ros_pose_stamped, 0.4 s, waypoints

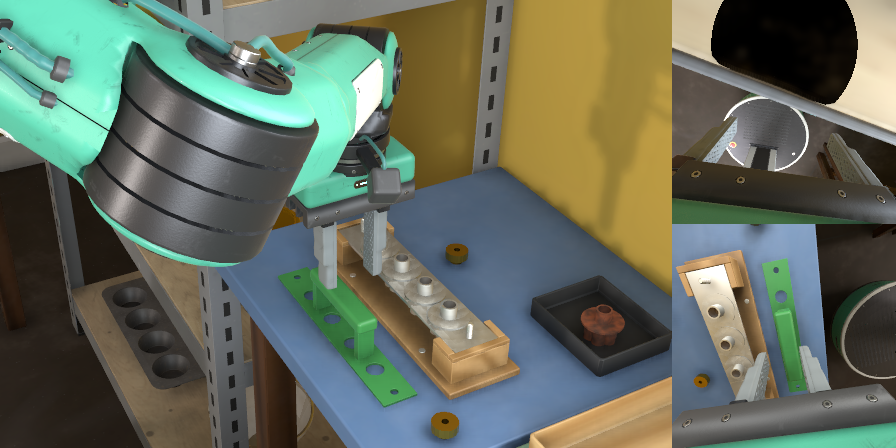R 493 -391 80, 1 0 -100, -98 19 -1, 38. L 420 -51 157, 0 0 -100, 0 -100 0, 110. Base. Camera -30 -1025 666, 52 65 -55, 78 -62 0
right_pose: {position: {x: 0.4934, y: -0.3912, z: 0.0802}, orientation: {x: -0.636, y: 0.772, z: -0.004, w: 0.002}}
right_gripper: {position: 0.0377}
left_pose: {position: {x: 0.4204, y: -0.0510, z: 0.1571}, orientation: {x: -1.000, y: 0.000, z: 0.001, w: 0.001}}
left_gripper: {position: 0.1100}
base: {forward: 0.0000, left: 0.0000, turn_left: 0.000}

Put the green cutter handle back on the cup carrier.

right_pose: {position: {x: 0.4860, y: -0.3877, z: 0.0797}, orientation: {x: -0.636, y: 0.772, z: -0.002, w: 0.001}}
left_pose: {position: {x: 0.4209, y: -0.0511, z: 0.1570}, orientation: {x: -1.000, y: 0.000, z: 0.000, w: 0.001}}
